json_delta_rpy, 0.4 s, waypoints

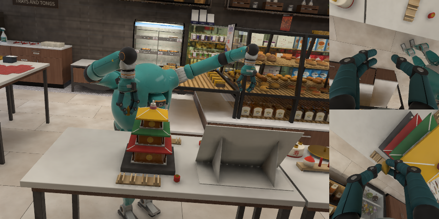R 521 -458 289, 1 3 -100, -14 99 3, 6, tips 0 -12 145, 12 12 147, -12 11 146. L 537 350 312, -1 0 -100, -49 -87 0, 32, tips 0 25 145, 12 -24 146, -12 -24 146. Base. Camera 1456 -1035 678, -73 61 -32, 62 78 8

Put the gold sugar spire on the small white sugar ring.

{"right": {"position": {"x": -9.0, "y": 99.3, "z": 55.3}, "rotation": {"roll": 0.7, "pitch": 0.2, "yaw": -0.8}, "grip": 0.00, "thumb": {"thumb_x": 0.0, "thumb_y": 7.9, "thumb_z": -2.7}, "index": {"index_x": 0.0, "index_y": -6.7, "index_z": -2.7}, "middle": {"middle_x": 0.0, "middle_y": -6.6, "middle_z": -2.7}}, "left": {"position": {"x": -0.1, "y": 0.1, "z": 0.7}, "rotation": {"roll": 0.0, "pitch": -0.1, "yaw": 0.0}, "thumb": {"thumb_x": 0.0, "thumb_y": -0.6, "thumb_z": -0.1}, "index": {"index_x": 0.0, "index_y": -0.1, "index_z": -0.1}, "middle": {"middle_x": 0.0, "middle_y": 0.5, "middle_z": -0.1}}, "base": {"forward": 0.1, "left": 0.1, "turn_left": 0.0}}
